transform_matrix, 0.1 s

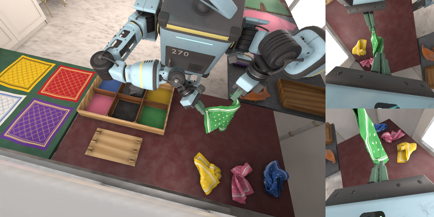R 410 116 225, 24 75 -61, 95 -30 1, 2. L 406 191 366, 0 -1 -100, -80 60 -1, 2. Base. Camera 785 -43 793, -51 -4 -86, -22 97 9
right matrix: 0.182 0.953 0.243 0.410 0.583 -0.304 0.754 0.116 0.792 0.005 -0.611 0.225; gripper: 0.002
left matrix: -0.601 -0.800 0.003 0.406 -0.799 0.601 -0.013 0.191 0.008 -0.010 -1.000 0.366; gripper: 0.002
base: 0.000 0.000 0.000

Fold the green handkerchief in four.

right matrix: 0.175 0.960 0.217 0.405 0.634 -0.278 0.721 0.109 0.753 0.011 -0.658 0.229; gripper: 0.001
left matrix: -0.718 -0.696 0.001 0.402 -0.696 0.718 -0.013 0.197 0.008 -0.010 -1.000 0.360; gripper: 0.001
